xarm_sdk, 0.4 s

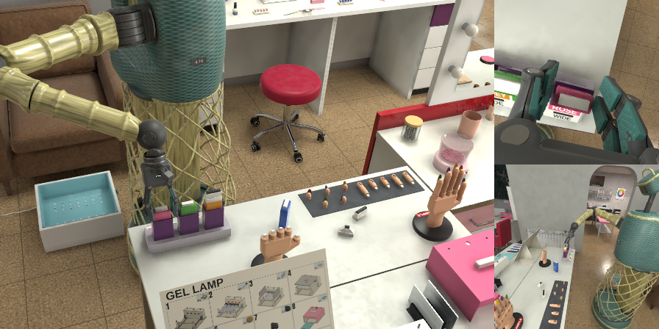R 679 -345 154, 37 -6 -93, -18 -98 0, 57. Camera 1765 -725 1258, -66 40 -63, 49 87 5
arm.set_servo_cartesian([679.4, -344.6, 154.1, -179.7, -21.8, -10.4])
arm.set_gripper_position(429)

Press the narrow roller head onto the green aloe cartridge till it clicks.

arm.set_servo_cartesian([685.0, -330.2, 213.5, -179.7, -21.9, -10.3])
